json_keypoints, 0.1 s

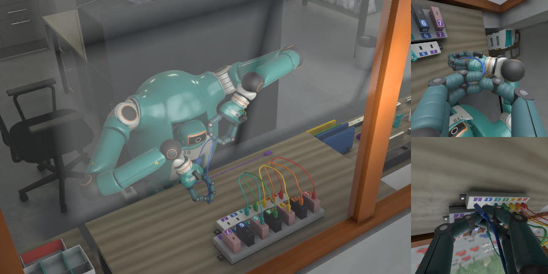R 445 -121 126, 33 40 -86, -30 90 30, 0, tips 0 -3 140, 12 12 145, -12 0 141. L 413 -72 331, 4 -70 -71, -27 -69 67, 0, tips 0 7 129, 12 -3 130, -12 -2 130. Base. Camera 1536 -782 1233, -71 43 -55, 54 84 -4
{"right": {"points": [405.3, -168.3, 228.8, 448.0, -129.6, 123.0, 442.0, -111.5, 129.1], "thumb": [0.0, -2.7, 139.9], "index": [11.5, 12.5, 145.0], "middle": [-11.5, -0.3, 140.9]}, "left": {"points": [408.7, 11.8, 416.1, 410.2, -79.4, 337.5, 415.7, -65.6, 324.1], "thumb": [0.0, 6.9, 129.4], "index": [11.5, -3.4, 130.3], "middle": [-11.5, -2.4, 130.4]}, "base": [0.0, 0.0, 0.000]}

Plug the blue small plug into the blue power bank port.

{"right": {"points": [435.4, -170.6, 230.9, 481.8, -134.4, 125.9, 478.7, -115.9, 132.8], "thumb": [0.0, 21.7, 121.3], "index": [11.5, -16.5, 129.7], "middle": [-11.5, -15.8, 131.4]}, "left": {"points": [435.6, 17.7, 413.7, 443.3, -73.2, 335.1, 447.8, -59.0, 321.7], "thumb": [0.0, -4.8, 120.9], "index": [11.5, 6.3, 123.9], "middle": [-11.5, 6.2, 124.7]}, "base": [-0.2, 0.1, 0.000]}
